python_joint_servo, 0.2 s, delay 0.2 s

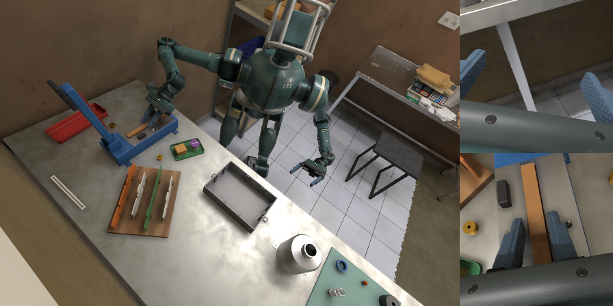R joints 110 97 -101 130 -130 73 63, 436 -465 884, 68 -34 -65, -45 -89 0, 28. L joints -32 31 22 120 -64 43 -104, 382 276 744, 76 -65 -7, -61 -67 -42, 110. Torso joints 208. Base. Camera 975 -131 1585, -59 3 -81, -21 96 19
right.servo_j([1.915, 1.691, -1.756, 2.261, -2.261, 1.281, 1.103])
right.gripper.move(0.028)
left.servo_j([-0.565, 0.533, 0.387, 2.102, -1.116, 0.749, -1.812])
left.gripper.move(0.110)
torso.move(0.208)
base.move(0.000, 0.000, 0.000)

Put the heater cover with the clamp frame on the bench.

right.gripper.move(0.018)
